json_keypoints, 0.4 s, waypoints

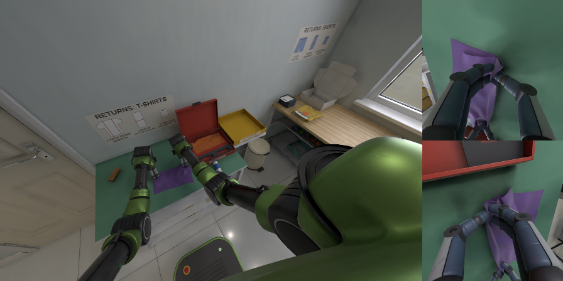R 635 -92 804, -31 0 -95, -95 5 31, 0, tips 0 -13 144, 12 1 146, -12 1 146. L 632 95 804, -31 0 -95, 95 8 -31, 0, tips 0 8 145, 12 -6 146, -12 -5 147. Base. Camera 107 -34 1615, 59 -29 -75, -43 -90 0
{"right": {"points": [671.9, -91.3, 918.2, 644.3, -92.3, 801.0, 625.3, -91.3, 807.2], "thumb": [0.0, -12.6, 144.5], "index": [11.5, 0.6, 145.5], "middle": [-11.5, 0.9, 146.0]}, "left": {"points": [669.3, 95.8, 918.2, 641.5, 96.3, 801.0, 622.6, 94.6, 807.2], "thumb": [0.0, 7.8, 145.4], "index": [11.5, -5.6, 146.1], "middle": [-11.5, -4.7, 146.7]}, "base": [0.0, 0.0, 0.000]}

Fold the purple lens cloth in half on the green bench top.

{"right": {"points": [675.4, -91.2, 917.2, 647.7, -92.2, 800.0, 628.6, -91.2, 806.2], "thumb": [0.0, -4.5, 141.3], "index": [11.5, -4.1, 142.7], "middle": [-11.5, -5.6, 142.8]}, "left": {"points": [672.9, 96.5, 917.6, 645.0, 96.9, 800.5, 626.1, 95.2, 806.7], "thumb": [0.0, -4.1, 139.9], "index": [11.5, 0.9, 143.3], "middle": [-11.5, 4.5, 142.9]}, "base": [0.1, -0.2, 0.000]}
